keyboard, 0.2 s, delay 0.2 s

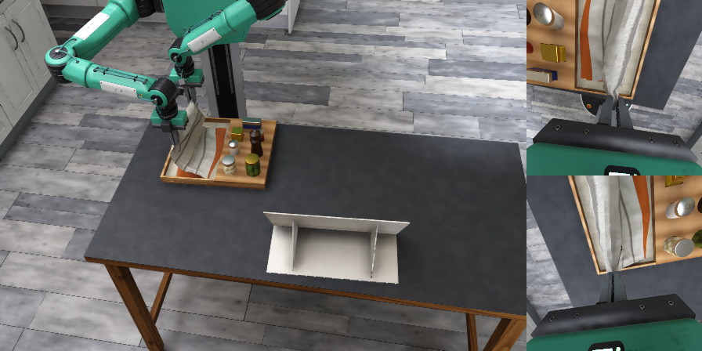R -373 1199 1274, 0 100 0, 99 0 -16, 2. L -337 1200 1493, 1 100 0, -99 1 15, 9. Base. Camera 1363, -4 74 67, 100 6 0

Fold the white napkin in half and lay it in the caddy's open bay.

R> a17 f19 w2 x1 L> a17 f18 w2 x4
